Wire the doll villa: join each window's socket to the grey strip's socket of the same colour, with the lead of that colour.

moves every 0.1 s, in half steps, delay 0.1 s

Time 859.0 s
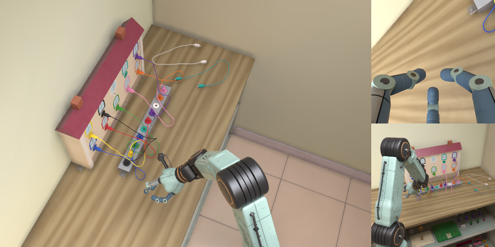C561 R481860383433573489572568512025t500479647i518510646m482510646e541743345

B500471500
B500470500
B500469500
B500467500
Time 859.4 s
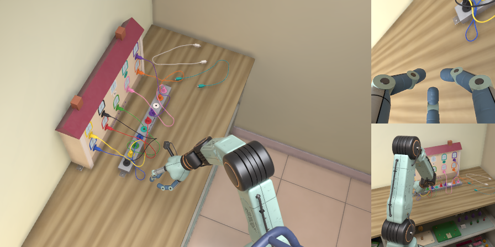C561 R485860394433573489572568512025t500479647i518510646m482510646e544743354

B500466500
B500465500
B500464500
B500463500
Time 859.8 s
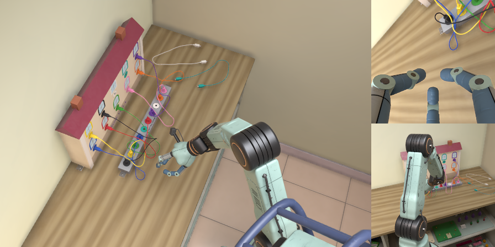C561 R491860409433573489572568512025t500479647i518510646m482510646e551743371

B499462500
B499461500
B500461500
B500461500
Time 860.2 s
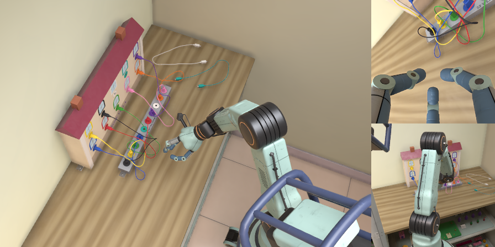C561 R498860425433573489572568512025t500479647i518510646m482510646e557743387

B500460500
B500459500
B500459500
B499459500
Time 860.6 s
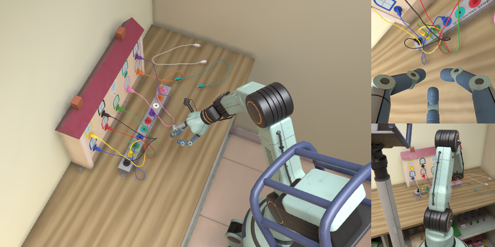C561 R505860441433573489572568512025t500479647i518510646m482510646e564743403

B499459500
B500459500
B500460500
B500460499
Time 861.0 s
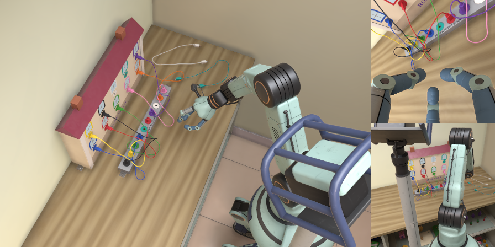C561 R511860456433573489572568512025t500479647i518510646m482510646e569743416

B500460499
B500460500
B500461501
B499462500
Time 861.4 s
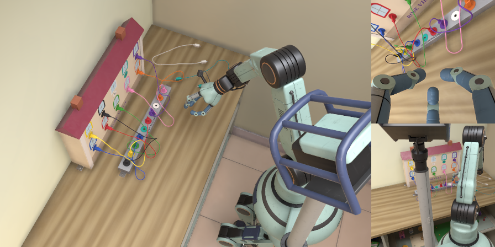C561 R517860472433573489572568511025t500479647i518510646m482510646e576743432

B499463500
B500463500
B500464500
B500465500
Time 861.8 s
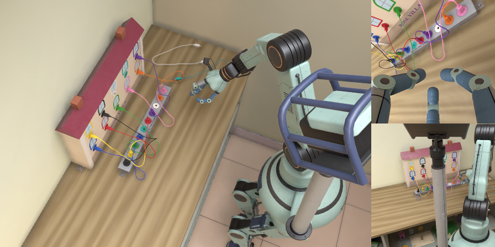C561 R524860489433573489572568511025t500479647i518510646m482510646e583743451

B500467500
B500468500
B500469500
B500471500
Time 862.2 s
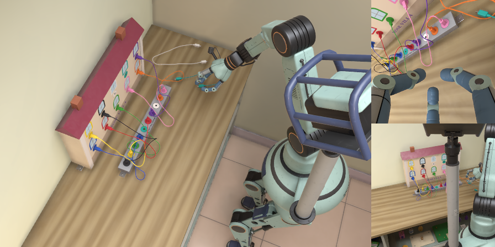C561 R529860500433573489572568512025t500479647i518510646m482510646e587743461

B500472500
B499473500
B499475500
B500477500
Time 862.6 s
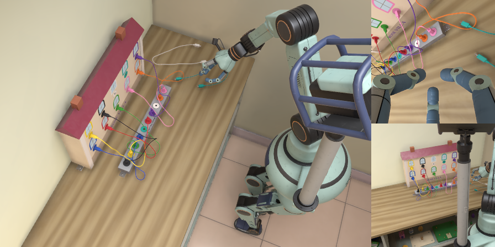C561 R534860513433573489572568511025t500479647i518510646m482510646e593743474

B500478500
B500480500
B500482500
B500484500
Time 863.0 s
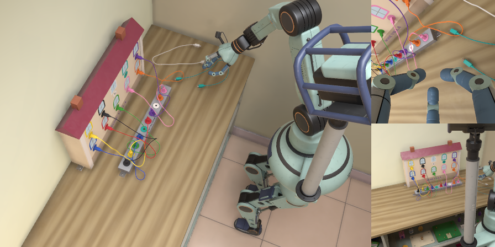C561 R537860521433573489572568511025t500479647i518510646m482510646e596743483

B500486500
B500488500
B500489500
B500491500
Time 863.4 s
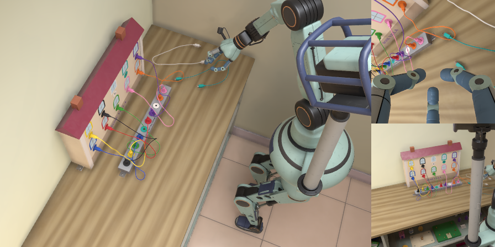C561 R539860526433573489572568511025t500479647i518510646m482510646e598743488

B500493500
B500496500
B500498500
hold
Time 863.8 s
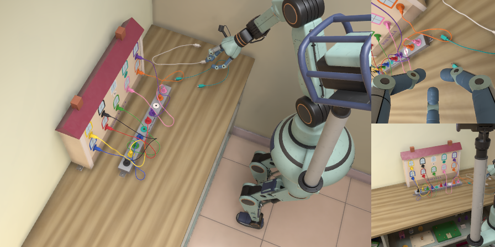C561 R540860528433573489572568511025t500479647i518510646m482510646e599743490

hold
R504528501
R509560502
R509584502
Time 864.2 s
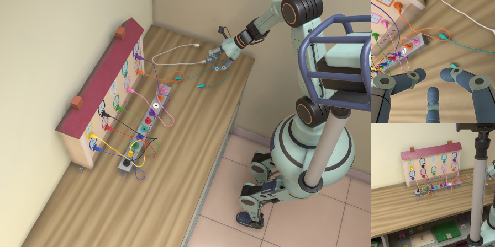C561 R541866528433573489572568512025t500479647i518510646m482510646e598746494

R504594501
R496588499
R491574498
R490556497
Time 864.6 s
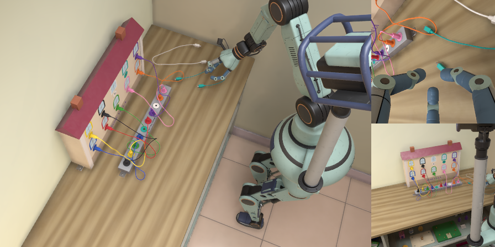C561 R540885528433573489572568511025t500479647i518510646m482510646e591758506

R491540498
R494522498
hold
hold
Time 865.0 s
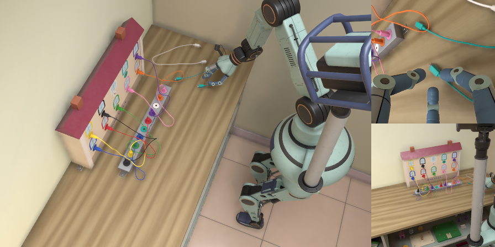C561 R539891528433573489572568512025t500479647i518510646m482510646e589763509

hold
R487512494500498500500
R473524488
R473530488500498500500
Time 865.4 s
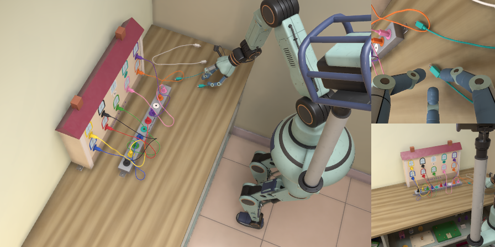C561 R536893526433573488572568512025t500479647i518510646m482510646e586765509

R479528494
R488524496
R494520498
hold
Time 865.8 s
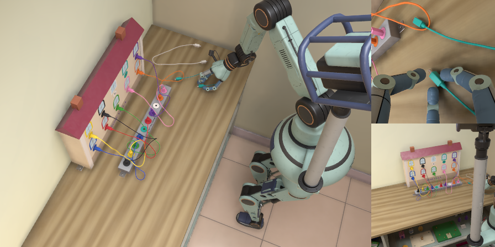C561 R533898525433573488572568513025t500479647i518510646m482510646e583769510

R499504502
hold
R500500500
Rt500505500i496499500m504498500
R500502500
R500504500t500505500i496498500m504498500
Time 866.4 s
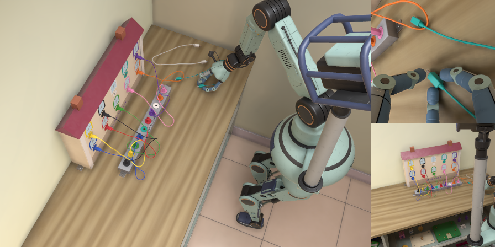C561 R533899525433573488572568513021t500482647i516509646m484509646e583770511

R500504500t500505500i496498500m504498500
Rt500505500m504498500
Ri499500500m501500500
R500498500t500504497i493497496m507497496
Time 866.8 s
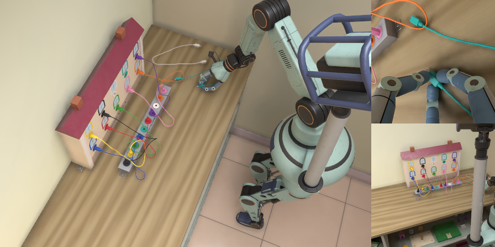C561 R533899525433573488572568513012t500487647i513507646m487506647e583770511

R500492500t500510494i485492491m516492490
R500484500t500513492i480490487m520490487
R500476500t500514491i477489484m524489483
R500474500t500514491i475489482m525489482
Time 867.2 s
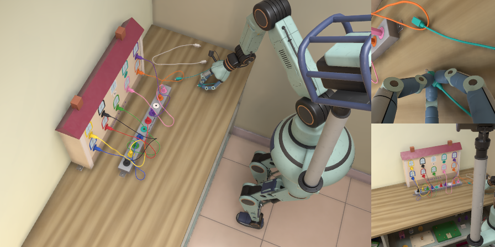C561 R533897525433573488572568513004t500493643i511504645m489503645e583768509

R500484500t500513492
Rm525490482
Rt500513492i474490482m526490482
hold
R498496499500496500500t500515490i471488479m529488478
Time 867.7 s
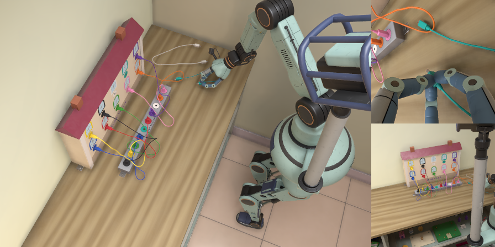C561 R533894525433573488572568513003t500494643i511503644m489503644e584766509

R493480496497484497500t500517488i469487475m531487475
R486462491492470494500m532487474
R475452480490456490500i468487475
R464450468490448484500i468487474
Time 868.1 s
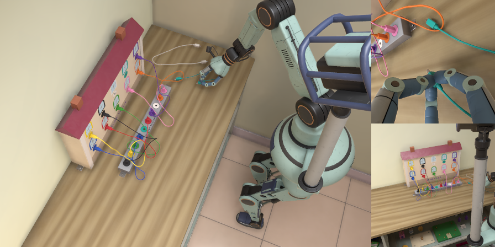C561 R531889523438574475571567522002t500495642i511503644m489503644e584763506

R452454458494442479500
R447460451498440477500
R442464445502438473500
R439468442507438472500
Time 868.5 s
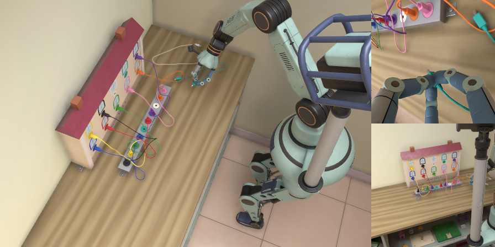C561 R521879513466581452566557549002t500495642i511503644m489503644e576763498

R436472440513440475500
R435476437519442474500m533488473
R434480436526444477500i467488474
R432482434531444481500
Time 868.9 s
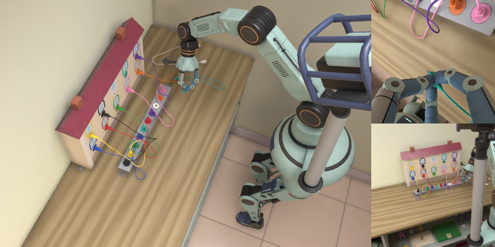C561 R511874501501588453550540577002t500495642i511503644m489503644e565766490

R434486433534446487500
R434490433539448490500
R434494433542450496500t500516489
R434498433544450503500
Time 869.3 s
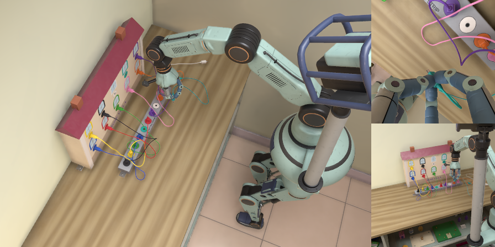C561 R497871488525595483517513598002t500495642i511504644m489503644e554771474

R435502434544452510500i467488473
R437508438543454514500t500515489
R437514441543454520500m534488473
R439522445541454526500t500515490
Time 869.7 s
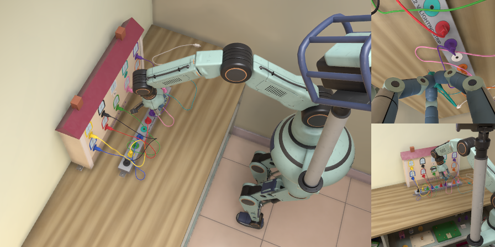C561 R481872473516595527478476595002t500495642i511504644m489503644e548773451

R443530453537456530500m534488472
R449536464532460531500i466488473
R461540476526466529500
R473540486518472525500i466488472
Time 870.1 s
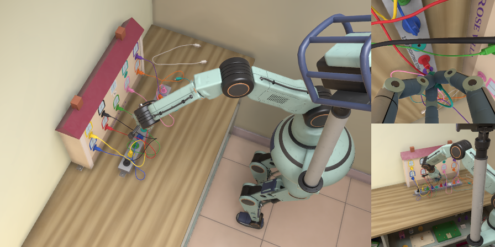C561 R468878464484584552460447574002t500495642i511504644m489503644e547775441

R483538496510480519500t500514490
R492532501505486512500
R500524503
R509518502t500514491
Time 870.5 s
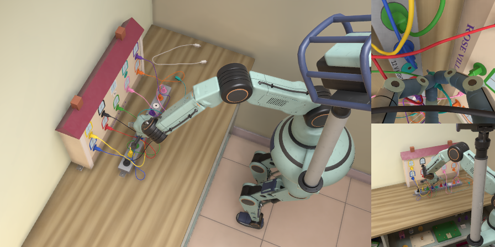C561 R464885463467577554458436564002t500495642i511504644m489503644e546777440

R514510501t500518487i469485475m531485474
R520504501
R518498500
R516498500
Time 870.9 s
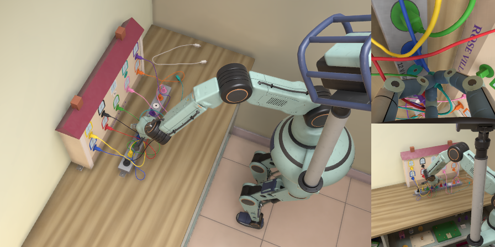C561 R467887463467577554458436564002t500495642i511503644m489502644e547776440

R508500499
hold
hold
hold
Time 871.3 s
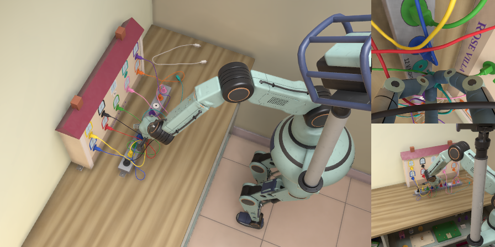C561 R469887463467577554458436564002t500495642i511503644m489502644e547775440

R495502496497500497500
R492504491494500495500
R494510492
R500512497496500499500
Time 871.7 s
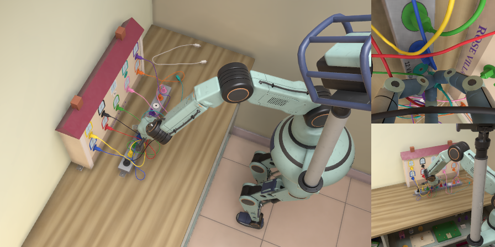C561 R468888462469579552456439566002t500495642i511503644m489502644e546776440

R510510503
R519504508500500500500
R522500508
R524498509
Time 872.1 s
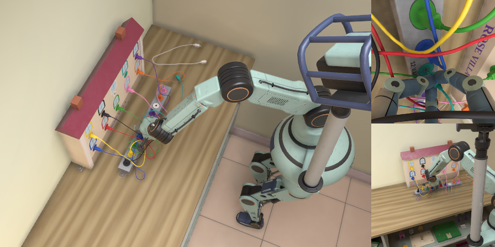C561 R471889463469580552456440567002t500495642i511503644m489502644e547775441

R524498509
R522500511
R522502511
R521500509
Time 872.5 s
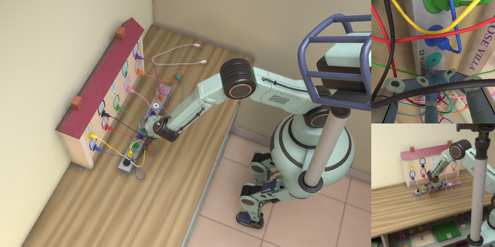C561 R476889465469580552456440567002t500495642i511503644m489502644e549772442

R513500506
R504500501
R487498494
R472496487
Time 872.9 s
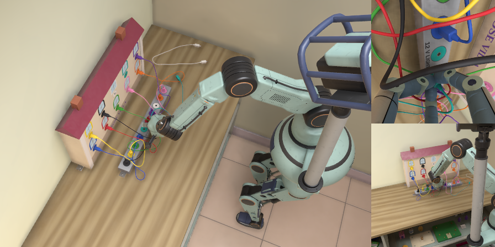C561 R476889465469580552456440567002t500495642i511503644m489502644e549771442

R466496485
R466494488
R478496492
hold
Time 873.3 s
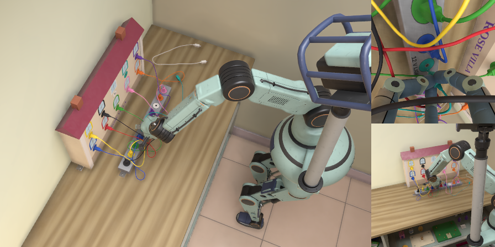C561 R470888463469580552456440567002t500495642i511503644m489502644e548774441

hold
hold
R500500500498500499500
hold
R500502500498500499500
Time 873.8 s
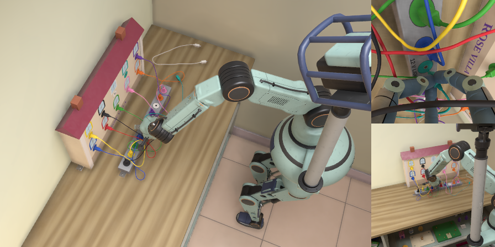C561 R470888463469580551456440567002t500495642i511503644m489502644e547774441

R500506500
R500506500
R500506500
R500506500
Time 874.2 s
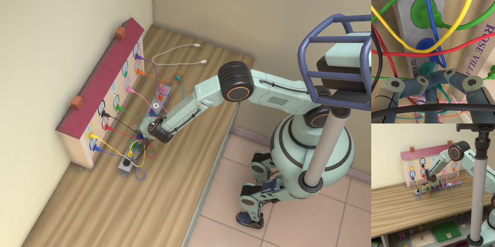C561 R470889463470581551456441567002t500495642i511503644m489502644e547775441

R500506500
R500508500
R502510501
R502510501
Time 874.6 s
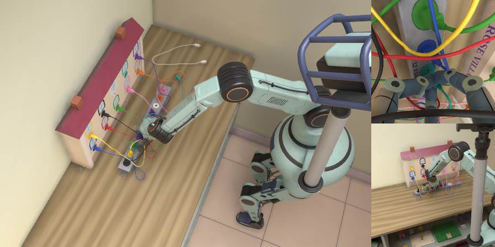C561 R470890463470581551456441567002t500495642i511503644m489502644e546776441

R500512503
hold
hold
hold
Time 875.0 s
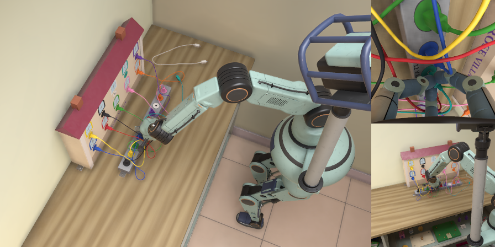C561 R470891463469580551456441567002t500496642i511503644m489503644e546777441

R500512500
R500516500
R499520502
R499522502
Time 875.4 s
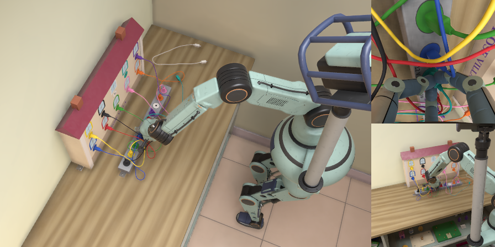C561 R470892463469580551456441567002t500496642i511503644m489503644e546777441

hold
hold
R500508503t500516489
R500500503t500509494i477488484m524489483
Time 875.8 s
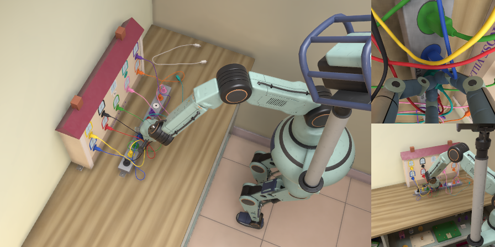C561 R470892462469580551456440567001t500497641i511504644m489503644e546778440

R499498502t500495501i493498496m507499496
R500498500t500485505i505506502m495506502
R500498500t500484504i507508502m493508502
R500498500i507508502m493509502
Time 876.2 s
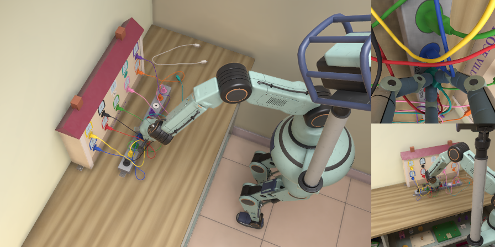C561 R470892462470581551456441567016t500484646i514507645m486507646e546777441

R501494498
R505490497i502501500m498501500
R511476493t500497501i500499500m500499500
R518462491t500502500i497497499m503497499
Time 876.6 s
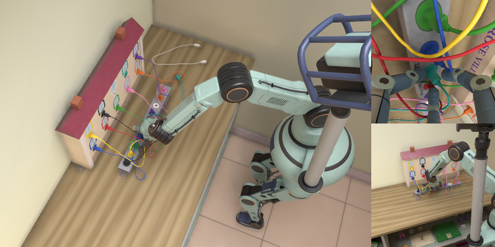C561 R471889462470581551456441567027t500478646i519511646m481511646e547774440

R526456493502492494500t500506498i492495497m508495497
R531456500507482488500t500510496i488493494m512493494
R535458508512472479500t500499501i502501501m498501501
R541460513516462471500
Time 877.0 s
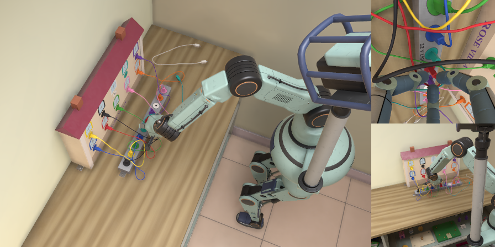C561 R478879462470581551443442558010t500485644i510506643m490506643e554765441

R546462520519454467500
R551462526522450464500
R552466532522450461500t500499500
R552470537522448461500
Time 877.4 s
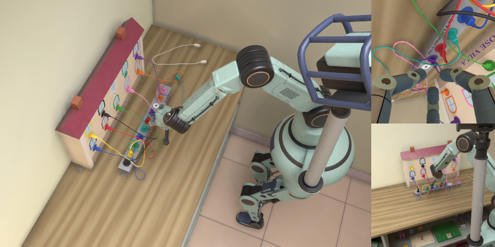C561 R488871467472580553414455523024t500480647i517510646m483510646e561756444

R550476543522448461500
R552480547522448461500
R549486550523448462500
R545492555523448462500
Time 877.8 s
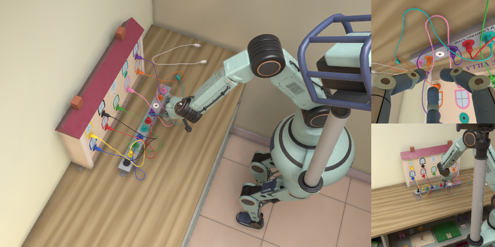C561 R499867477473579555404481480025t500479647i518510646m483510646e569749448

R538498557522448461500
R535504562522448461500
R531510564523448462500
R526514566523448462500
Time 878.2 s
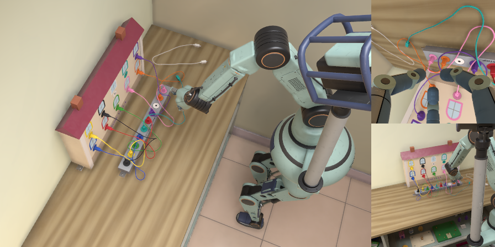C561 R507867491473577558419514444025t500479647i518510646m483510646e571747454

R522520565523448462500
R518524564522448464500
R513530563520448462500
R509532564522448461500
